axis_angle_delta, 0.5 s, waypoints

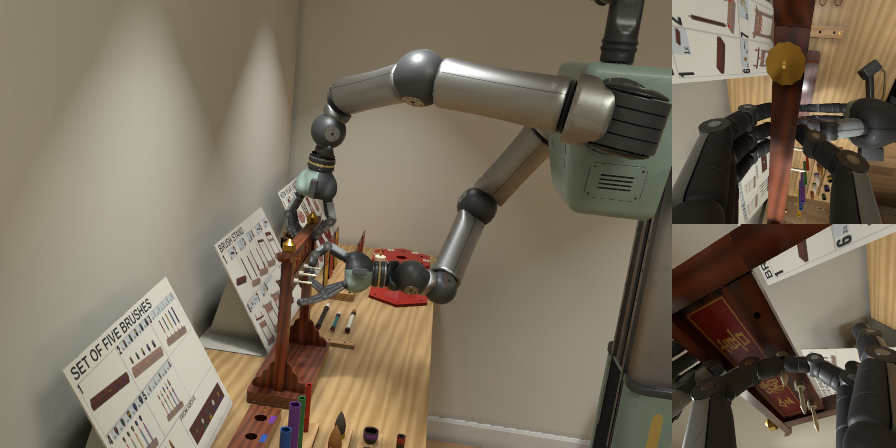R 622 -38 255, 99 14 0, -5 35 -94, 0, tips 0 -10 127, 23 78 145, 0 7 129, -23 77 145. L 634 -64 329, 13 0 -99, -99 0 -13, 20, tips 0 19 144, 23 -18 147, 0 -18 147, -23 -18 147. Base. Camera 365 1404 743, 13 -96 -25, -98 -16 9

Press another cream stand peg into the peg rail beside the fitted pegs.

right position: -0.2 0.0 0.1; rotation: -0.05 0.97 -0.23 0.4; thumb: 0.0 0.6 -0.2; index: 0.0 0.0 0.0; middle: 0.0 -0.9 -0.4; ring: 0.0 0.1 0.0
left position: -0.2 -0.1 0.1; rotation: 0.70 0.48 0.53 0.4; gripper: 0.5; thumb: 0.0 -2.2 -1.0; index: 0.0 1.5 -0.7; middle: 0.0 1.7 -0.7; ring: 0.0 1.8 -0.7
base: 0.0 0.0 0.0
